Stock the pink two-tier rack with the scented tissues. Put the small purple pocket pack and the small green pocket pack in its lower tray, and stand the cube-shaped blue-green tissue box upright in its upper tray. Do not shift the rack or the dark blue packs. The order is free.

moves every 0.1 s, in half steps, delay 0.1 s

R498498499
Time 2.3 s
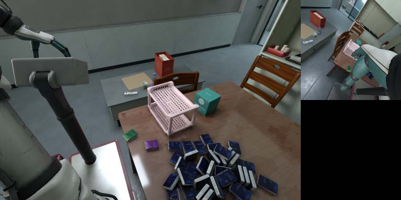C540 R398563390500600500592500539096t515488623i521606624m504606625r487607622e426514297

Rt500499499i500502499
Rt500492497i500509496m500505498r500503499
Rt498485492i500517490m500512493r500509495
Rt500480487i500522484m500520486r500516490
Rt501483487i500518486m500515488r500517488
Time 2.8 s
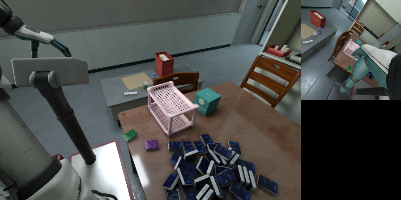C540 R398563390500600500592500539096t514478619i521615620m504614621r487612619e426514297

Rt499490490i500510490m500510491
Rt500496495i500505495m500507495r500507493
Rr500506495
Rt501501500i500498501m500501500r500502498
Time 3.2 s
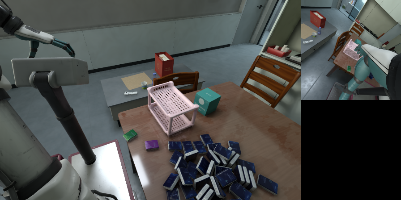C540 R398563390500600500592500539096t514464607i521630608m504629610r487627607e426514297

R510502500t500502502i500497502m500498501r500500501
R531508505t500506505i500494504m500496502
R556516511500498500500t500502501i500498501m500499500r500499501
R576522515t500506504i500496502m500497501
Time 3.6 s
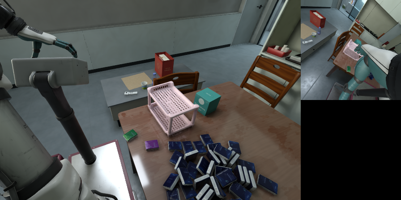C540 R403565391500600500592500539096t515468610i521626610m504627610r487628607e429512296

R589526517500498500500t500498499i500502499m500501500
R598528519500498500500
R601532521501498498500m500501500
R601532521501496498500
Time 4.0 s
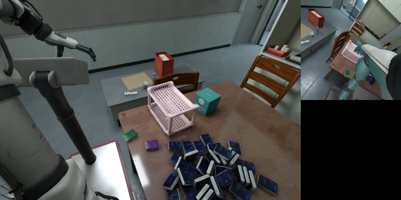C540 R423572396500600500591501540096t515467610i521627610m504628611r487628607e438508295

R598530521
R599530520500498500500
R601532521500498500500
R601532521503498500500e520498510
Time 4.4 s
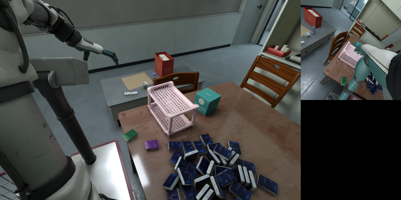C540 R446579401500600499591501543096t515466609i521627610m504627611r487628607e445506297

R598532521503496500500
R598532521
R601534521500498500500
R599534520500498500500
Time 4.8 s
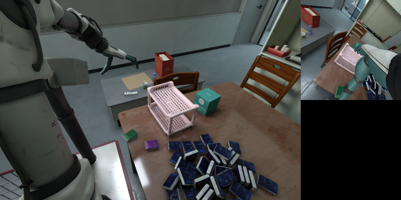C540 R467587406500600500590500545096t515466609i521627610m504627611r487628607e450507300

R602534522501498498500
R598534521501498498500
R598534521501496498500
R599534520
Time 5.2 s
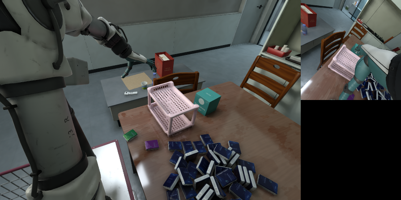C540 R489595411500600500589500546096t515466609i521627610m504627611r487628607e455509308

R601534521500498500500
R598536521500498500500
R601536521503498500500
R598536521503496500500
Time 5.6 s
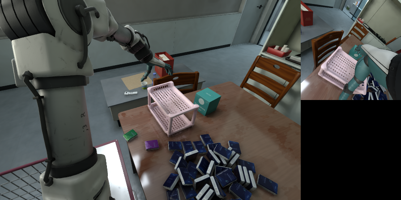C540 R511603416500600499588501548096t515466609i521627610m504627611r487628607e463514318

R598536521
R598536521501498498500
R598536521501498498500
R596536520
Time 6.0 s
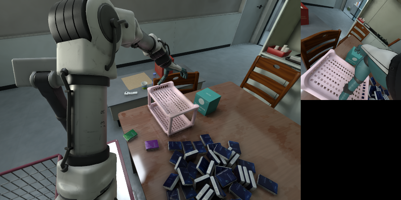C540 R533612421500600500587500550096t515466609i521627610m504627611r487628607e475521328

R598538519500498500500
R595538519502496501500
R596538520
R601538521501498498500
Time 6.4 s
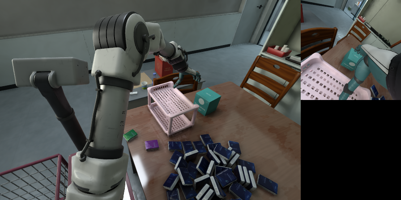C540 R555621426499600500586501552096t515466609i521627610m504627611r487628607e490531335

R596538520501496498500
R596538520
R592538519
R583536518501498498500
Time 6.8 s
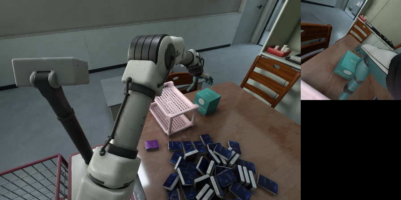C540 R576630431500600499585500553096t515466609i521627610m504627611r487628607e507544341

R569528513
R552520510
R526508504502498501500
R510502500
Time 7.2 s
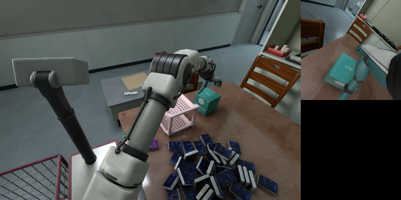C540 R590636434500600500584500554096t515466609i521627610m504627611r487628607e516554342

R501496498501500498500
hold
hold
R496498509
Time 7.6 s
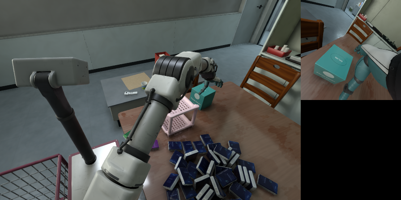C540 R591636434500600500584500554096t515466609i521627610m504627611r487628607e516554342

R490500527
R486504547
R483508562t501501500i500499501m500499501r500498501
R484522553t501502502m500499500r500498502
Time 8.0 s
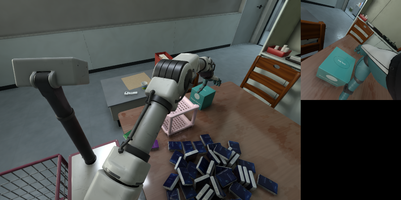C540 R589637442500600500584500554096t515466609i521627610m504627611r487628607e516564347

R490538527t500507505i500496502m500498501r500496503
R497542508t500504504i500495504m500495504r500495504
R499538502t500503503m500496504r500495504
R498524499t500501501i500497503m500496504r500495504
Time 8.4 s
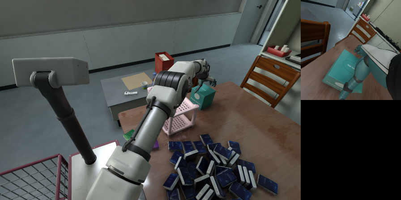C540 R587646447500600500584500554096t515471613i521623613m504624613r487623611e516573351

R498508499t500501501i500495504m500496504r500495504
Rt500502501i500495504m500495504r500495504
Rt500501500i500495504m500495504r500495504
Rt500496498i500494504m500494504r500494504
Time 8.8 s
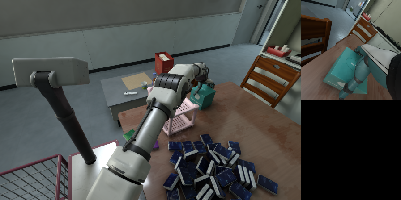C540 R587648448500600500584500554096t515473615i521618617m504619618r488617616e516573351

Rt500496497i500499500m500494503r500493504
Rm500494503r500493503
Rm500494503r500493503
Rt500499500r500494502
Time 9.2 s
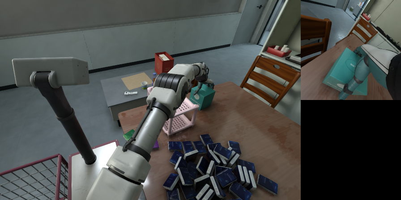C540 R587648448500600500584500554096t515469612i521616618m504612622r488610620e516573351

Rt500499500m500495503r500501500
Rt500499499m500496502r500502499
Rm500495501
Rm500495500
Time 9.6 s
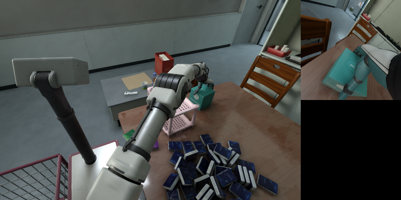C540 R587648448500600500584500554096t515468611i521617618m504606625r488609621e516573351

Rt500504503i500498501m500499500r500499500
Rt500511507i500495503m500498501
Rt500515508i500491503m500495501r500498501
Rt500509504i500494502
